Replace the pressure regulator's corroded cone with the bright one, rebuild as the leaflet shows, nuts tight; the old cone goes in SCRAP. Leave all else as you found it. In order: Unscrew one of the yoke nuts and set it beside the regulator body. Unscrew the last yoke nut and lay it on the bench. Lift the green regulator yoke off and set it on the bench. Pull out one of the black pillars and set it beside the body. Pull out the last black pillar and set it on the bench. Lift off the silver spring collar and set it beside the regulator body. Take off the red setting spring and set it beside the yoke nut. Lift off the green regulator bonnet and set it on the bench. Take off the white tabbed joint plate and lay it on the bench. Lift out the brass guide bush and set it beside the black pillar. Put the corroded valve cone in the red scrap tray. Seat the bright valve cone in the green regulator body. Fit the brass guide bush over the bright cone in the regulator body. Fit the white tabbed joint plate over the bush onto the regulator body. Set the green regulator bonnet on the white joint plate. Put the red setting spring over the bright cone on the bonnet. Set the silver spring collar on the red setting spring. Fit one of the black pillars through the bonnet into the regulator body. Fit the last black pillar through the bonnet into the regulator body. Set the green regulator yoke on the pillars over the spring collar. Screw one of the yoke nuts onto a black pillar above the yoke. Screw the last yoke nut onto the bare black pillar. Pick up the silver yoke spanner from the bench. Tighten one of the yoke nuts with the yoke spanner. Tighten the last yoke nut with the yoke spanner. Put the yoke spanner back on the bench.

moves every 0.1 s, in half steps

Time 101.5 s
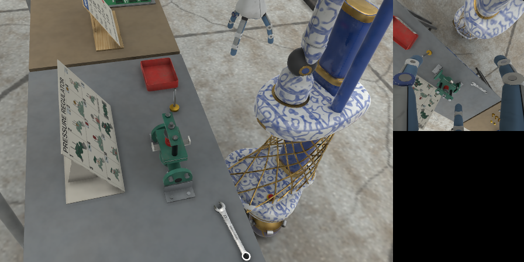C549 R551658488500600500550500413142t500418647i571541647m429541647e622621519

hold
B501500497
B505501487
B510502474
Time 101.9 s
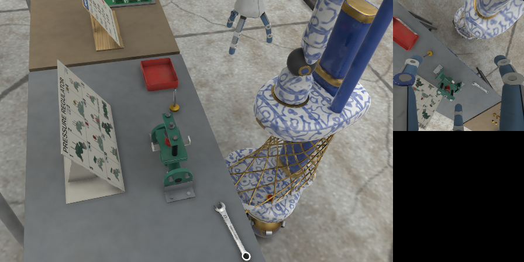C549 R549658489500600500547500412142t500418647i571541647m429541647e621621518

B515503462
B519504451
B523505441
B527505433
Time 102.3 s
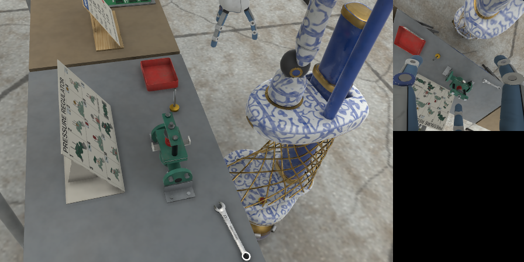C549 R537658496500600500533500406142t500418647i571541647m429541647e614621514

B529505427
B530505424
B530505423
B530505424
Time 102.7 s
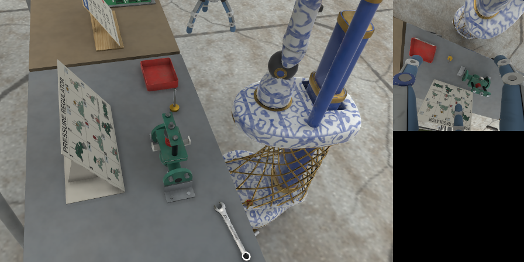C549 R521658510500600500511500401142t500418647i571541647m429541647e601621511

B529505426
B527505432
B524505440
B520504449
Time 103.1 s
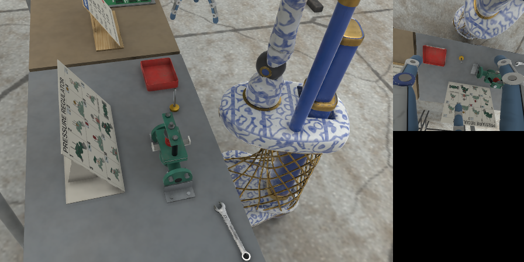C549 R511658525500600500492500400142t500418647i571541647m429541647e589621510

B515503460
B510502472
B506502485
hold
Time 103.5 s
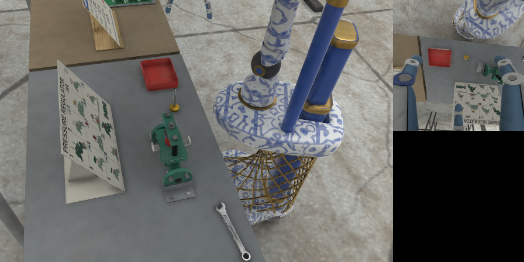C549 R508658531500600500485500401142t500418647i571541647m429541647e583621511

hold
hold
hold
hold
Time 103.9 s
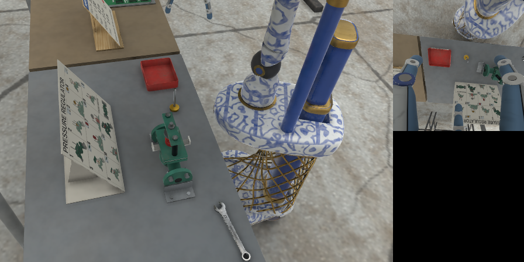C549 R508658531500600500485500401142t500418647i571541647m429541647e583621511

R499498490t500505500i495497500m505497500
R496496476t500511500i491495500m509495500
R490504451t500511500i490494500m510494500
R487514429t500510499i491495499m509495499
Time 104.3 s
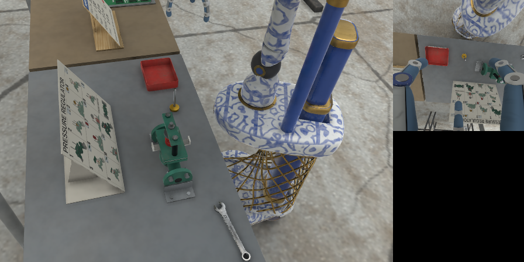C549 R507659524500600500485500401125t500429647i561535647m439535647e583621510

R484522413t500507500i491495500m509495500
R482530403500500500500t500505500i490495500m510495500
R481534399t500505500i490494500m510494500
R482536401t500506500i496498500m504498500
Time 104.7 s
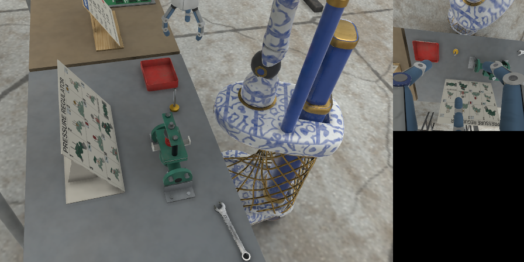C549 R503665503500600501485501401102t500437647i549529647m451529647e582621510

R482538403t500508500i496498500m504498500
R482540403i500499500m500499500
R482542403t500509500i482489498m518489498
R482544403t500498500i499499500m501499500
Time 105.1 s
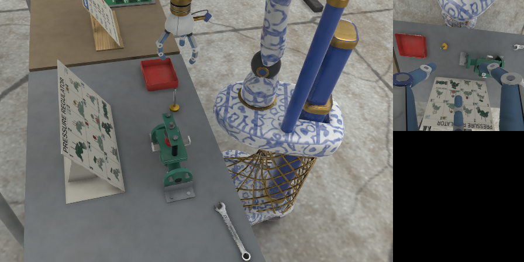C549 R499674482500600501484501401083t500446647i541523646m459523646e575621512

R481548405t500501500
R481550405m493504500
R482554409i503502500
R484556413m499501500
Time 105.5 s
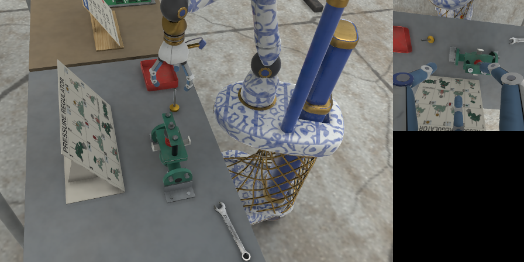C549 R495686462501600501484501401092t500446647i547527647m454527646e561624513

R486558427
R487558443
R492546465
R497530484
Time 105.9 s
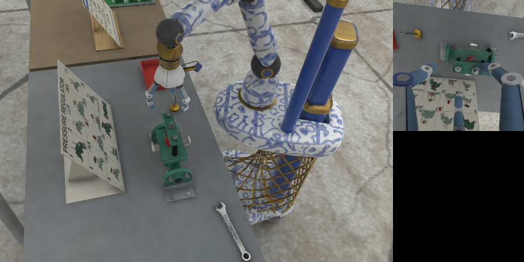C549 R493696451501600501484501401092t500446647i546527647m453527647e550628510

R499514498
hold
R498500501
hold
hold
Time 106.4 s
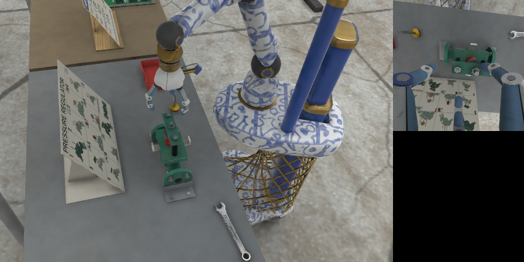C549 R493698451500600500484500401092t500446647i546527647m453527647e549628510

hold
R500500500498542501500t500505500i495497500m505497500
R500502500498586501500t500511500i491495500m510494500
R501504502500604500500t500512500i490494500m510494500
